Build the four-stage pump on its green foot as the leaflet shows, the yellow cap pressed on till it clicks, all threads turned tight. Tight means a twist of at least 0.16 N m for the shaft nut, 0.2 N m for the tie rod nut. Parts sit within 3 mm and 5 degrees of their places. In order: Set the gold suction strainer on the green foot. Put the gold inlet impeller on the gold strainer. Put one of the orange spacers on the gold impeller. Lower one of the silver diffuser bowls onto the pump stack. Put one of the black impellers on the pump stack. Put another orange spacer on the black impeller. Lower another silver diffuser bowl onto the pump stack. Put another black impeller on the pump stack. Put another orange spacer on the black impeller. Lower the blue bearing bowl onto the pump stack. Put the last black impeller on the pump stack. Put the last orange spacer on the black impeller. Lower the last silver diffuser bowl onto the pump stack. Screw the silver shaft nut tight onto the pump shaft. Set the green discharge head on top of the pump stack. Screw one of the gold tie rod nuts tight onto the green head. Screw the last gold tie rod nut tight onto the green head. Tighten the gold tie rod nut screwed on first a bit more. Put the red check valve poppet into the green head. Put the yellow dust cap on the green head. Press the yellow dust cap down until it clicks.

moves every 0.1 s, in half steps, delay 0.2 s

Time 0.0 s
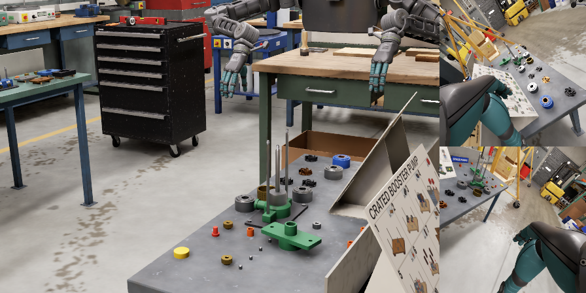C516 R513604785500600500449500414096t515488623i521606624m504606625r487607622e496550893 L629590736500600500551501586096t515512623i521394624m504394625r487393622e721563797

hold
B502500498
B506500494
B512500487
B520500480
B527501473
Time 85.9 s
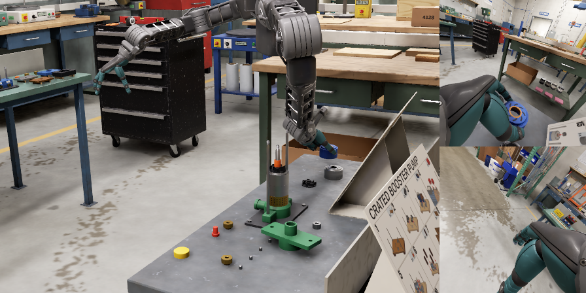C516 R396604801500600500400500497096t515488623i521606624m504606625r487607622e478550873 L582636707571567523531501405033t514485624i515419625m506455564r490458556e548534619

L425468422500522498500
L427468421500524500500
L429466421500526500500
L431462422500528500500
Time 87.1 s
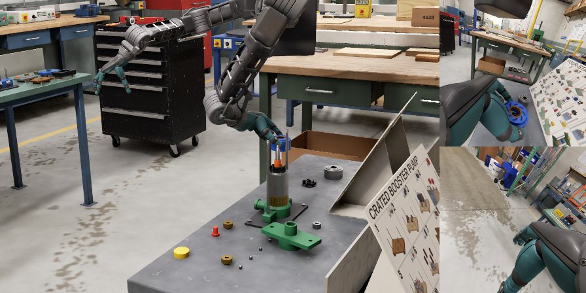C516 R396604801500600500400500497096t515488623i521606624m504606625r487607622e478550873 L539613659573567485479501402033t515485624i515419625m506455563r490457556e542511620

L468448413500522500500
L481456418500520498500
L495464427500516498500
L511476439500512500500
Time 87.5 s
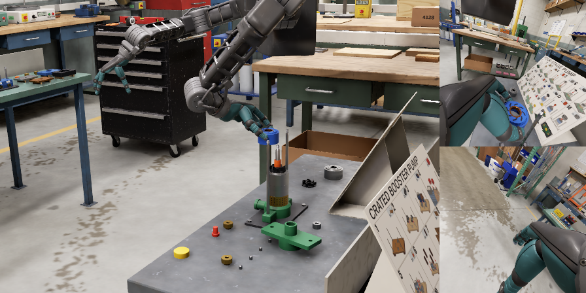C516 R396604801500600500400500497096t515488623i521606624m504606625r487607622e478550873 L529602641569567473463500407033t515485624i515419625m506455563r490457556e542507621

L524488448498510500500
L531500460
L533506472500506500500
L522506484500504500500
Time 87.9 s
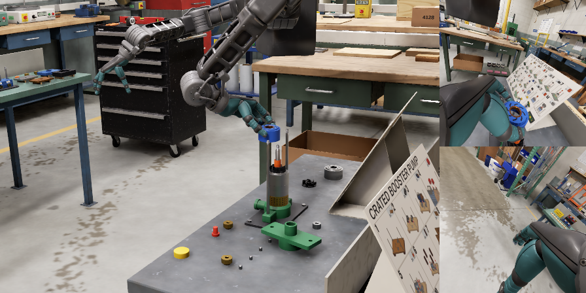C516 R396604801500600500400500497096t515488623i521606624m504606625r487607622e478550873 L530597627566567466454500411033t515485624i515419625m506455563r490457556e543502623

hold
hold
hold
L500522500
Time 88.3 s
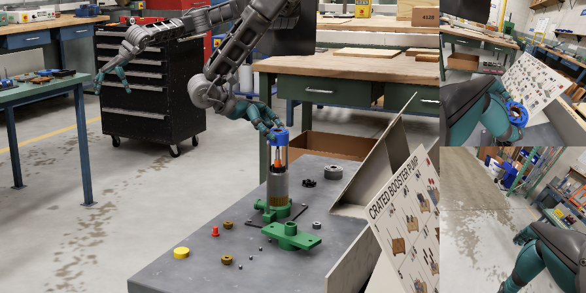C516 R396605801500600500400500497096t515488623i521606624m504606625r487607622e478550873 L535598623565567465452501412033t515485624i515419625m506455563r490457556e543500623

L500548498
L500570498
L500572500
L500560500
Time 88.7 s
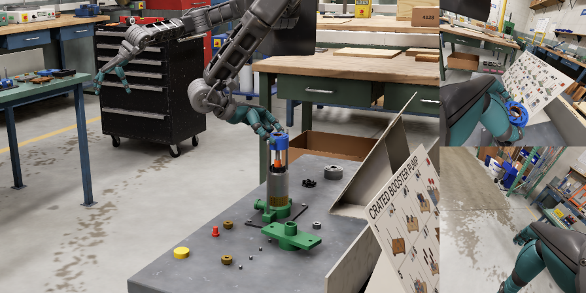C516 R396605801500600500400500497096t515488623i521606624m504606625r487607622e478550873 L535602623566567465452501412033t515485624i515419625m506455563r490457556e543504622

L500542500
L498530500
L500524500
L500514500
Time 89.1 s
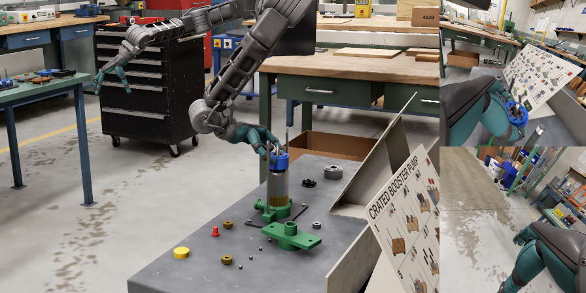C516 R396604801500600500400500497096t515488623i521606624m504606625r487607622e478550873 L535614623566567465452501412033t515485624i515419625m506455563r490457556e542516620

hold
hold
Lt501490499i500511499
Lt500499500i500501500
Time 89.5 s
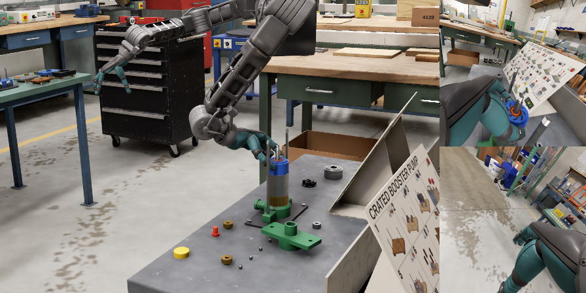C516 R396604801500600500400500497096t515488623i521606624m504606625r487607622e478550873 L535618623566567465452500412033t516485624i515419625m506455563r490457556e542519619

L500498500t500502500i500498500
L498496502t500504500i501496500
L484490509t499510500i500492500m500501503r500501502
L469482518m500501506r500502506
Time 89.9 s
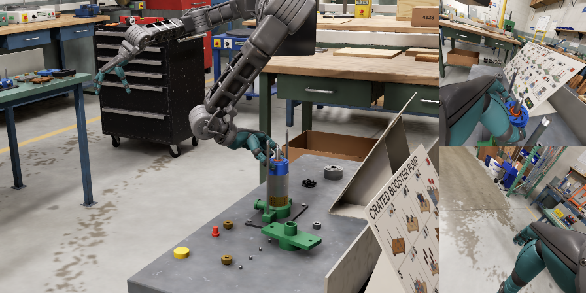C516 R396605801500600500400500497096t515488623i521606624m504606625r487607622e478550873 L535618623566567465452500412036t516487625i515417625m506455563r490457556e542519619

L465486529t499505500i499497500m500500506r500503507
L471496541i500501500m500500506r500502506
L484514562500498500500m500500506r500501504
L497528581502498502500
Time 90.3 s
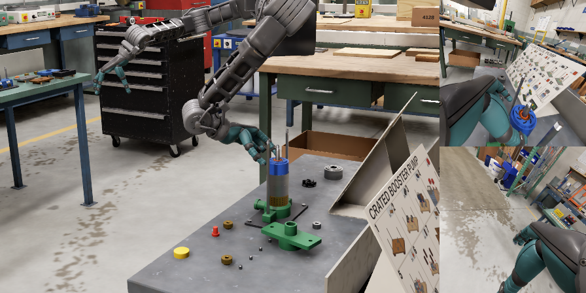C516 R396604801500600500400500497096t515488623i521606624m504606625r487607622e478550873 L529615627565567465452500412048t515496625i515410625m506456569r490460562e542520619

L515540593503496505500
L533544595505494507500r500500501
L550542591504492509500
L559542587504492511500
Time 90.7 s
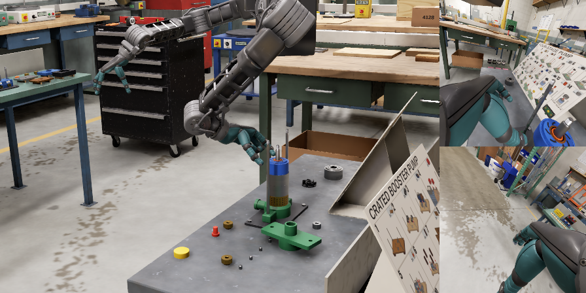C516 R396604801500600500400500497096t515488623i521606624m504606625r487607622e478550873 L529620641565568466453500412047t515496625i515411625m506456574r490460565e542526619

L569542578504492511500
L576542576506492511500
L579542568506492511500
L580546566506492510500
